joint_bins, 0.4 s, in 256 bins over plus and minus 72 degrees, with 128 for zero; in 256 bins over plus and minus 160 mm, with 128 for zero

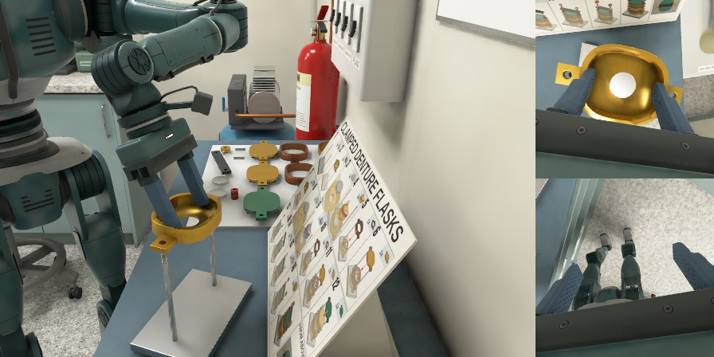R joints 119 47 -94 114 -65 97 -112, 378 -176 1225, 0 0 -100, 0 -100 0, 110. L joints 87 23 -93 88 -115 86 97, 557 105 1044, 34 17 -92, 50 -87 2, 70. Torso joints 502. Base. Camera 1038 -150 1347, -69 58 -43, 65 76 0

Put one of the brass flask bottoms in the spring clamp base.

128 128 128 128 128 128 128 255 127 128 127 127 127 127 128 191 128 128 128 128
